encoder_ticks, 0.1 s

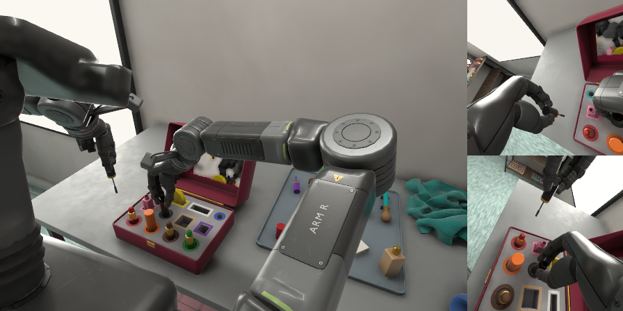R joints 125 18 -105 103 106 -42 16, 440 90 91, -13 1 -99, 37 93 -3, 11, tips 15 33 124, 24 59 126, 6 59 126, -10 42 56, -22 42 51. L joints 151 46 -108 131 93 -100 114, 413 206 193, 0 -1 -100, -79 -62 0, 12, tips 15 -32 125, 23 -58 125, 6 -60 125, -10 -43 56, -22 -42 51. Torso joints 146. Base. Camera -7 -254 559, 80 29 -53, 34 -94 0
3465,2252,851,3224,3255,1567,2232,11,15,33,124,24,59,126,6,59,126,-10,42,56,-22,42,51,3769,2569,822,3534,3111,912,3350,12,15,-32,125,23,-58,125,6,-60,125,-10,-43,56,-22,-42,51,146,0,0,2048

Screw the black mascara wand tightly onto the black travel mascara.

3461,2253,848,3226,3249,1572,2234,0,16,40,122,23,54,124,6,56,124,-10,42,57,-21,42,51,3769,2569,822,3534,3111,912,3350,0,16,-43,122,22,-53,124,6,-55,123,-11,-43,56,-21,-41,52,146,0,0,2048
